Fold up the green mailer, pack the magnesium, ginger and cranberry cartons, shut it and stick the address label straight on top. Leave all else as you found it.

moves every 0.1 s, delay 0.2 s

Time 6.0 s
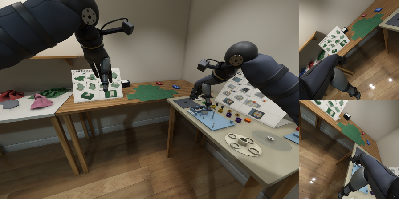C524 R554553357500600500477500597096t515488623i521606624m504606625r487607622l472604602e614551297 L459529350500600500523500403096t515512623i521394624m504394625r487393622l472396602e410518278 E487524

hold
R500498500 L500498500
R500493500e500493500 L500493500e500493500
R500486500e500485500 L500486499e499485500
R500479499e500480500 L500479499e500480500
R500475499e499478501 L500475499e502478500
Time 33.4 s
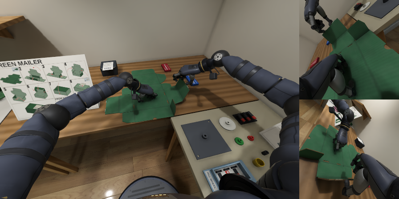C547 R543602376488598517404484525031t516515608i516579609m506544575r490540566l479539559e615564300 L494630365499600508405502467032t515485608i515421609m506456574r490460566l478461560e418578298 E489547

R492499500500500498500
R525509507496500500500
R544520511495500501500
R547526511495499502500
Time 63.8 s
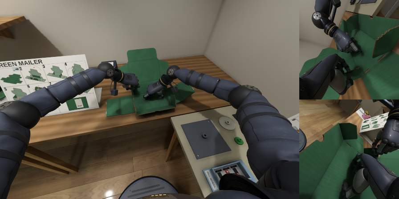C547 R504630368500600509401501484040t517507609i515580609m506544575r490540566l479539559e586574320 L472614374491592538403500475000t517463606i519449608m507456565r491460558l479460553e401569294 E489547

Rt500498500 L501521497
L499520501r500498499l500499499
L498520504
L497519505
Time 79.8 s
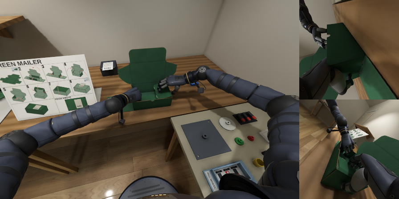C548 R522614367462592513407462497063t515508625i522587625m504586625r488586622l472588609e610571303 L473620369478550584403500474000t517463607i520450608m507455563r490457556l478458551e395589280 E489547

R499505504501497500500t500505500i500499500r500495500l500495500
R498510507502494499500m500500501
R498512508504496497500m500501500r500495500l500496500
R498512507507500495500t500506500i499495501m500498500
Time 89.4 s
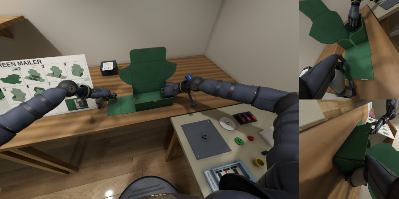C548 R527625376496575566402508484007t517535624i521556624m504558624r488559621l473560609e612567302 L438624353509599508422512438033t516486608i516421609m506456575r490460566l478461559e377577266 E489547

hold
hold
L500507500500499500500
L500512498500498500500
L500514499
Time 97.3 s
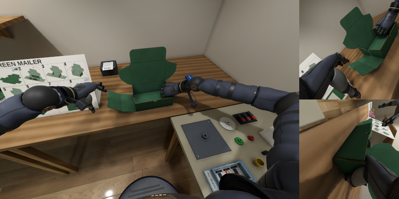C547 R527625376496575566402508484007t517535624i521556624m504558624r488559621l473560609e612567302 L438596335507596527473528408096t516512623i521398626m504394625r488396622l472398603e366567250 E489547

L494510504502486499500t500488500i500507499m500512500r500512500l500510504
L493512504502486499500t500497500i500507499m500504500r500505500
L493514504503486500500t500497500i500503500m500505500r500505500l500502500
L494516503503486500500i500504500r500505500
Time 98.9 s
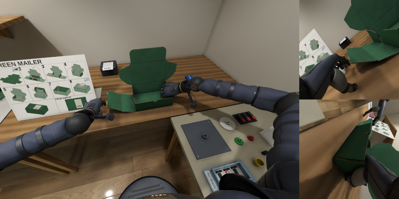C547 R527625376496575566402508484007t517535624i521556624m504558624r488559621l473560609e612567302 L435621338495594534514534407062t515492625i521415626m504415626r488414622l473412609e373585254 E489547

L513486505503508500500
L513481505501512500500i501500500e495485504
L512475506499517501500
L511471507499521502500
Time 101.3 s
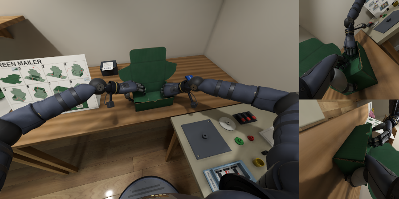C547 R527625376496575566402508484007t517535624i521556624m504558624r488559621l473560609e612567302 L481614358530591528414538467063t515492625i521413625m504414626r488414622l473412609e390576282 E489547

L499503502t500498500i500502501r500503500l500504500
L499506505500503501500t500496500i500501500r500505500l500506500
L499510508501506502500i500499500l500505500
L499512509503504504500t500496500r500505500l500505500e506501505
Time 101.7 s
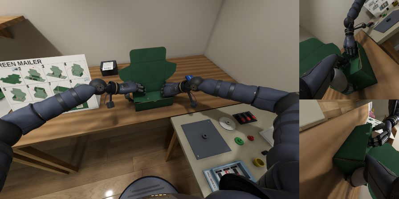C547 R527625376496575566402508484007t517535624i521557624m504558624r488559621l473560609e612567302 L480614358530591528413538468062t515491625i521414626m504414626r488415622l473415609e390576282 E489547

L499513508504499507500t500494500i500504500m500502500r500501500l500499500
L499512507504497510500i500506500
L499511506504498512500i500506500m500504500r499500500l500499500
L499511507503498515500t500495499i500505500m500504499r500502500l500502500
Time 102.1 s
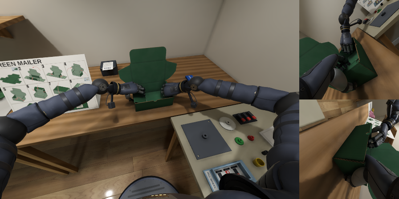C547 R527625376496575566402508484007t517535624i521557624m504558624r488559621l473560609e612567302 L480619361523592531409532472058t515487625i521414625m504415626r488420622l472418609e392576284 E489547

L499511507502498517500t500494499i500505500r500503500l500503500
L499509507502499517500t500494500i500505500m500503500r500504500l500504500
L499508506502499517500t500494499i500505499m500504500r500504500
L499507505500499516500t500493499i500506499m500504500r500504500l500503500
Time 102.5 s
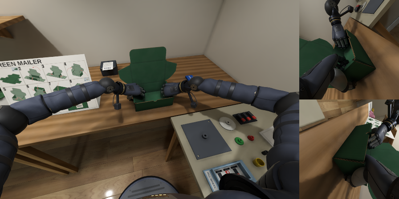C547 R527625376496575566402508485007t517535624i521557624m504558624r488559621l473560609e612567302 L478623363501593536405512471049t516483624i521419625m504419625r488422622l472420609e395569289 E489547

L499505503498500514500t500492499i500507500m500504500r500504500l500503500e515485511
L499504502498500509500m500503500l500503500
Lt499499500i499503500m500501500
L501503502
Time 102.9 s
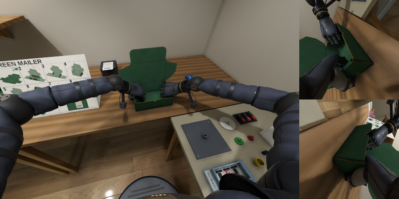C547 R527625376496575566402508485007t517535624i521556624m504558624r488559621l473560609e612567303 L477624364481591536405491471038t516476623i521424625m504424625r488427622l472424609e401563294 E489547

hold
L501503502499499500500
L497503501500499496500i500502500
L493503500502500492500
L492503499503500489500t500497500i500504500m500502500r500502500l500503500
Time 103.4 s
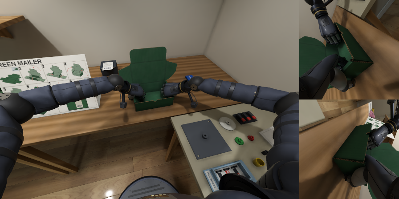C547 R527625376496575566402508485007t517535624i521556624m504558624r488559621l473560609e612567303 L477624364481592535405491470038t515477623i521424625m504425625r488428622l472425609e402562294 E489547

L494502500503500487500t501496500m500503500r500503500
L496501501503500487500t501495500i500505500m500503500
L497501501503500489500t500494499i500505499m500504499r500502500l500502500
L498501501502500493500t500494499i500506499m500505499r500502499l500503500
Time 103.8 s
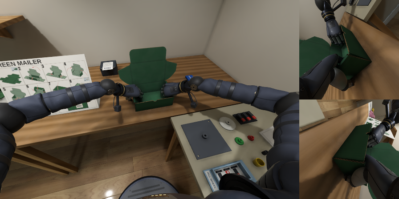C547 R527625376496575566402508485007t517535624i521557624m504558624r488559621l473560609e612567302 L475625363496592540405509470033t515474623i521426625m504426625r488428622l472428609e395567289 E489547

Lt500494499i500506499r500503499
Lt501494499i500507499m500505500l500502500
Lt501492498i500507499m500505499r500502500l500502500
R500501501500500500500 L500501501t501491498i500508499m500506499
Lt501489497i499509498m500506498
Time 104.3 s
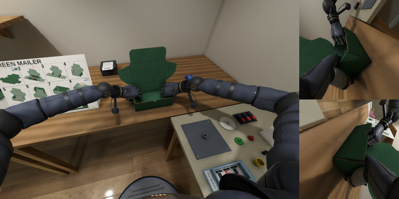C547 R527625376496575566402508485007t517535624i521557624m504558624r488559621l473560609e612567302 L475625363504591542406517471026t516469623i521429625m504429625r488429622l472431609e392570286 E489547

Rt499508498 Lt501487496m500506499r500502499
Lt501485496i500509498r500502499l500501500
R500502500i499498499 L500501500t502484495m501506499
R501503500i499497499 L501501500t502483495i500510498m501507498
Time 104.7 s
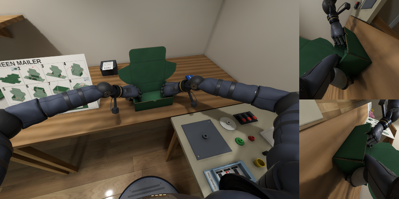C548 R527625376496576565402508484006t517536624i521557624m504558624r488559621l473560609e612567302 L475625363504591542406517471024t515470623i521431625m504430625r488430622l472432609e392570285 E489547

R502509499502500499500 L501501500499500500500t502482494i499511498l501501500
R503514499504500498500 L501501500498501499500t502480493i499511497m500507498
R504515499503500498500 L500501500t503479493i500512497m500508498
Ri500498500 Lt503478492i500513497l500501500
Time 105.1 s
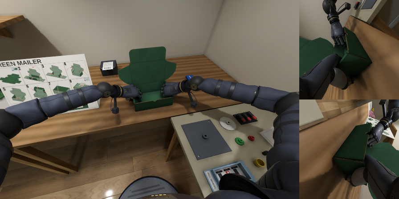C548 R527625376496575566402508485006t517537624i521558624m504559624r488559621l473560609e612567302 L475625363504591541406517471024t515469623i521431625m504431625r488430621l472432609e392570286 E489547

Lt503477491i500513496m500509497
Lt503476491i499514496
R503515500 Lt503475490r500502500l500502500
hold
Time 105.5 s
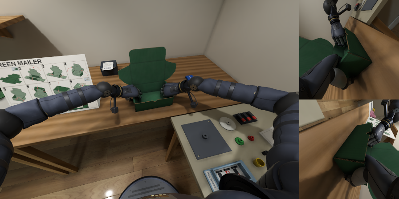C547 R527625376497575566402509485006t516537624i520558624m504559625r488559621l473560609e612567302 L475625363505591540406518471023t515469623i521432625m504431626r488431621l472433609e392570286 E489547

Lt503474489i500513496m501508497r500502500
L502501502499500504500t503473489i500513496r500502500l500502500
L504501502496500512500t503472488i500514496m500508497r500502500
L506501502494500517500t503471487i499515495m500509497r500502500l500503500
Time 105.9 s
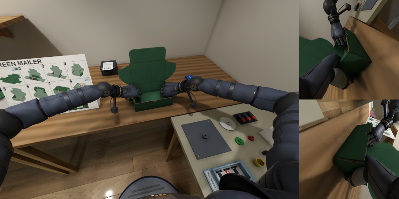C547 R527625376497575566402509485006t516537624i520557624m504559625r488559621l473560609e612567303 L475625363505591540406517471019t515468623i521434625m504433625r487432621l472434609e392570286 E489547

L506501502495500517500t503469486i499516495r500502500
L504501502496500513500t503467485r500504499l500502500
L503501502497499507500t503466484
L502500501499500501500t503465483r500503499
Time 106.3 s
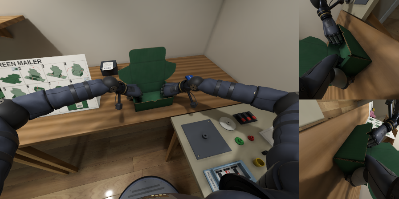C547 R527625376497575566402509485006t516537624i520557624m504559625r488559621l473560609e612567303 L475625363488593536404499471018t516468623i520435624m504435624r487434621l472436609e399564292 E489547

L502500501502500495500t503466482i500512496r500502500
L503499501503500490500t503464481i500514496m500506500r500502500l500503499
L504499500503501487500t503465481i500514496m500507499r500502500
L504499500504501487500t504465481i500513496m500507499r500502500
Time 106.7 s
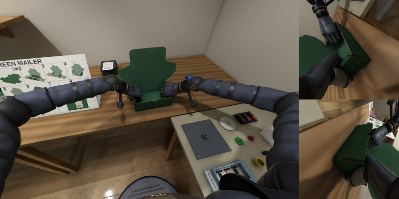C547 R527625376497575566402509485006t516537624i520557624m504559624r488559621l473560609e612567302 L474625363483592534405494470008t517463623i520441623m504440622r487438620l472438609e399564292 E489547

R504515500 L505499501504500488500t505465480i500513495r501503500e489509490
L505499501503500490500t506464478m501507497l501502500
Lr500504499
R503515500 L505499502r500505498
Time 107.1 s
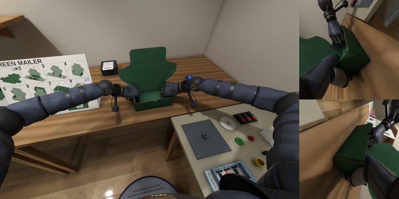C547 R527625376497575566402509485006t516536624i520557624m504558624r488559621l473560609e612567302 L474625363500592539405512470004t515461622i520444623m504441624r488439621l472437609e394569287 E489547

Lt506464479
Li500512495l500505499
hold
hold
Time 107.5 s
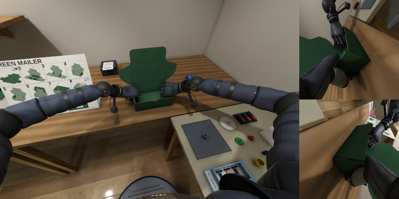C547 R527625376497575566402509485006t516536624i520557624m504558624r488559621l473560609e612567303 L474625363503592540406516471004t515461622i520444624m504441624r488439621l473436610e392570286 E489547

L506500501506499504500t506467482i500510496m500506498
L506502500512498510500t505474488i500506498m500503499r500503499
L506503500515498511500t503481492i500502499m500501499
L506505500515499511500t502484494i501500500m500501499r500502499l501503499
L505509501514499511500t501487495i500498500m499500500
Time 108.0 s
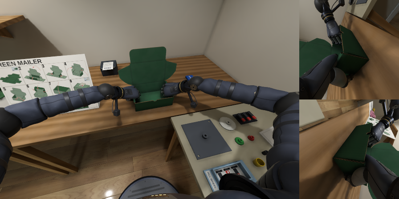C547 R527625376497575566402509485006t516536624i520557624m504558624r488559621l473560609e612567303 L474625363493587549405509471005t515462622i521443624m504441625r487439621l472438609e393569287 E489547

L505513501512500510500t500488496i500498501r500501500l500501500
R503515500 L504518501507501508500t499490497i500502500m500501500r500499501
L503524501504501506500t499490497i500502500
L501526501t500490497i500501499m501500500r501500500
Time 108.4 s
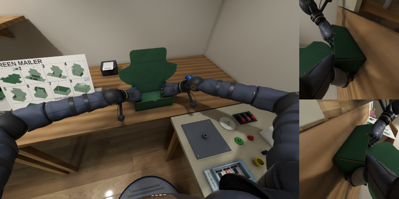C547 R527625376497575566402510485006t516536624i520557624m504558624r488559621l473560609e612567303 L474625364482578560405501470008t517464623i521442624m504441624r487441620l473440609e394573287 E489547

L499529501r500501500
L499529502503501503500t500489497
Lt501489497
Li501499501
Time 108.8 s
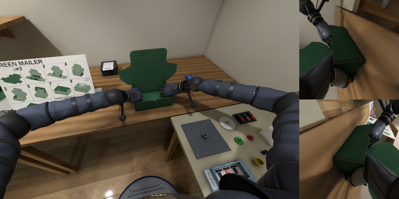C547 R527625377497575566402510485006t516536624i520557624m504558624r488559621l473560609e612567304 L475626365480577561405498470010t515467624i520443623m504441624r488440621l473440609e395573289 E489547

Lt501489497
Rt500506498 L498527502t501490497i501498501m500499500
R501515502502499505500t500502499i500499500 L498520502504500501500t500498499i501491502m499492501r500493501l499493502
R501514503500499510500t500499500i500501500m500501500r500501500l500501500 L497513502504500499500t500515501i501477503m499479502r500480502l497480502
R502507503496499510500t500499500i500503500m500503500r500503500l500502500 L497505502502500495500t500526500i501470502m500475501r500475501l499475500
